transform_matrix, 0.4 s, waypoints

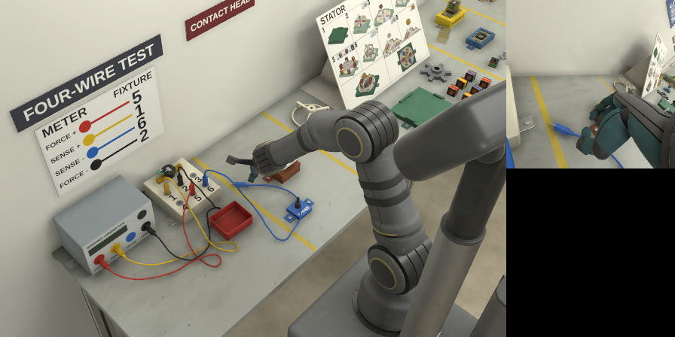R 526 -74 51, 25 15 -96, 49 -87 -1, 8, tips 15 25 90, 15 54 91, 5 36 62. Base. Camera -186 640 1130, 49 -49 -72, -71 -70 -1
matrix: 0.833 0.491 0.255 0.526 0.467 -0.871 0.150 -0.074 0.296 -0.006 -0.955 0.051; gripper: 0.008; thumb: 0.015 0.025 0.090; index: 0.015 0.054 0.091; middle: 0.005 0.036 0.062
base: 0.000 0.000 0.000

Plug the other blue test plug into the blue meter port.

matrix: 0.825 0.503 0.256 0.539 0.481 -0.864 0.147 -0.068 0.295 0.002 -0.956 -0.003; middle: 0.005 0.036 0.063
